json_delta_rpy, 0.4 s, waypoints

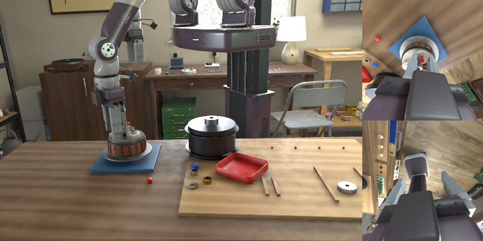R 317 -149 247, 0 0 -100, 0 -100 0, 94. L 533 247 114, 0 0 -100, 20 -98 0, 28. Base. Camera 726 1093 412, -41 -85 -32, -89 45 -4

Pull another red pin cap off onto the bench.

{"right": {"position": {"x": -0.4, "y": -0.1, "z": 0.1}}, "left": {"position": {"x": -0.1, "y": 0.1, "z": -2.0}, "rotation": {"roll": 0.0, "pitch": -0.3, "yaw": -0.1}, "grip": 0.00}}
